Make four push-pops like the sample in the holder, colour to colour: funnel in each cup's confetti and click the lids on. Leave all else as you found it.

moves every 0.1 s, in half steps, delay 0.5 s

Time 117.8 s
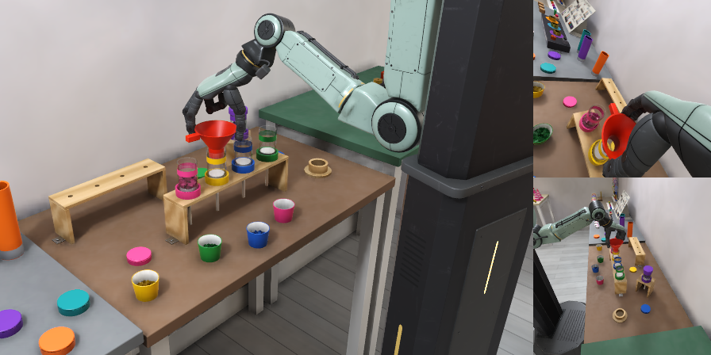C528 R474625541498600501401498511084t520505649i531610650m508607650r486552567e567595489

Rt500509501i500495501m500495500
Rt500503500i500498500m500498500
Rt500499500i500501500m500501500
hold
Ri500501500m500501500
Rt500499500i500501500m500501500
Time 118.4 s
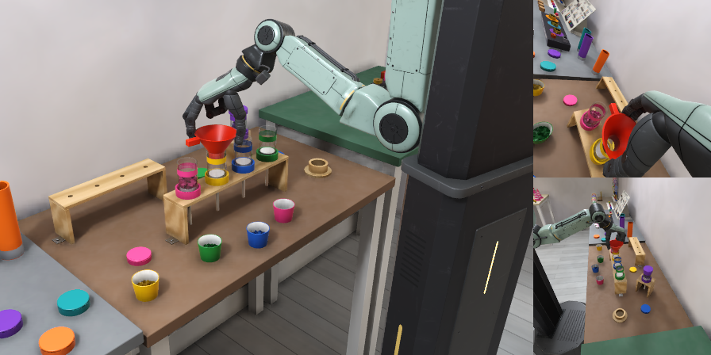C528 R474627541498600501401498511084t520506649i531610650m508607650r486552567e568595488

R497500500t500498500i500503500m500503500
R494496500t500493500i500506500m500507500r500499503
R497478500t500490500i500508500m500509500r500499506
R499460496499500501500t500490500i500507501m500510500r501499506
R490454476493502501500i499502501r501499507
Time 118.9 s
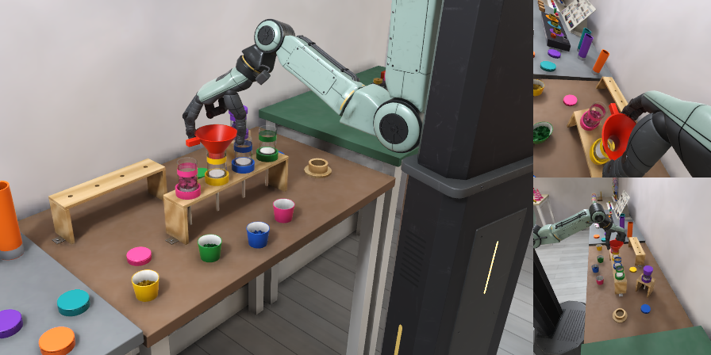C528 R474627541498600501401498511088t520503649i531612650m508609650r486552567e568595488

R478460452490504501500i500501500r500499506
R468488428487506501500r500498505
R462520411484506501500
R461538406483506503500
R464544409483506506500
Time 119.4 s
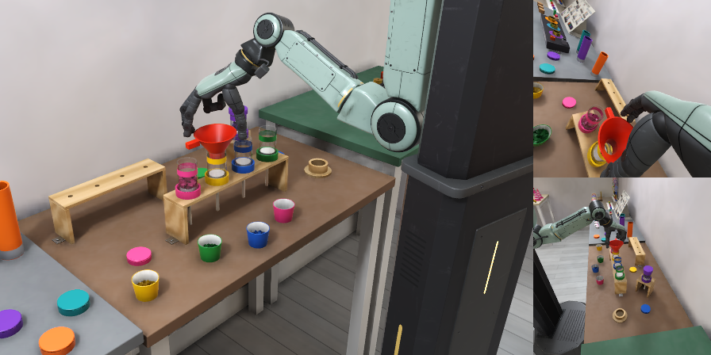C528 R474623541498600500401498512108t520493649i531621650m508619650r486550573e567595489

R464548412483506506500
R462550413483506503500
R464554412483506503500
R465556413483506506500
R465560416483506506500
